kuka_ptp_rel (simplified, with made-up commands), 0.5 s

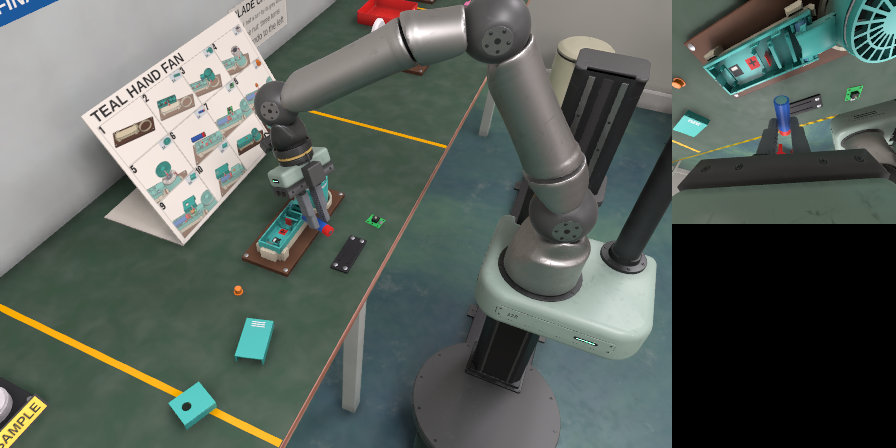R joints 74 24 2 97 14 80 32, 230 -405 88, 13 39 -91, -95 31 0, 17. Torso joints 467. Base. Camera 880 -61 775, -65 -31 -69, -43 90 0

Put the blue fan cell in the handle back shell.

PTP_REL {A1 -1.45, A2 4.26, A3 2.46, A4 -7.33, A5 -7.86, A6 6.02, A7 -14.09}
GRIP(11.6)
